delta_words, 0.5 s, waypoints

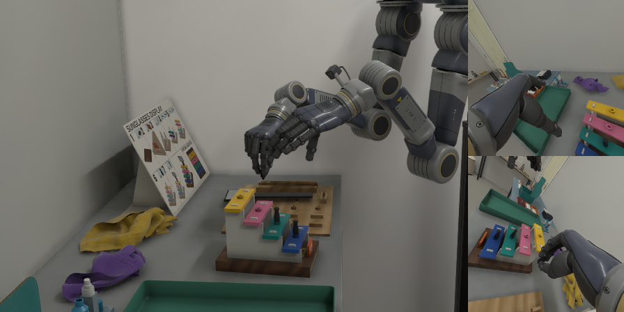R 53 449 1546, -19 94 -28, -52 -34 -78, 6, tips 15 33 124, 25 54 125, 7 53 125, -10 43 56, -22 42 51. L 103 338 1288, -48 87 10, 74 34 58, 96, tips 15 12 123, 21 -106 124, 4 -106 125, -13 -107 122, -28 -104 102. Base. Camera 1438, -1 26 97, 100 4 0

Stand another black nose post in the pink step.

R left 12 up 13 near 105 tipaway 1 ccw 7 tipright 1 close 6t501513496i498494498m499495497r500500500l500500500 L right 0 B500500500
